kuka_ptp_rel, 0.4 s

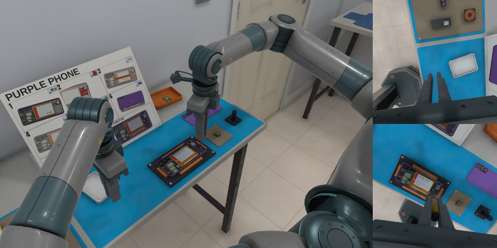R joints 101 12 -88 104 -79 92 -108, 514 41 932, 0 0 -100, 34 -94 0, 14. L joints 101 64 -87 116 -80 100 -39, 513 372 940, 0 0 -100, 100 -2 0, 13. Torso joints 580. Base. Camera 83 537 1545, 53 -53 -66, -70 -71 0

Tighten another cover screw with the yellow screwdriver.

R: PTP_REL {A1 -0.59, A2 -0.03, A3 -0.61, A4 0.26, A5 -0.66, A6 -0.52, A7 -5.73}
R: GRIP(0.1)
L: PTP_REL {A1 -0.01, A2 -0.03, A3 -0.01, A4 -0.09, A5 0.00, A6 0.01, A7 -0.06}
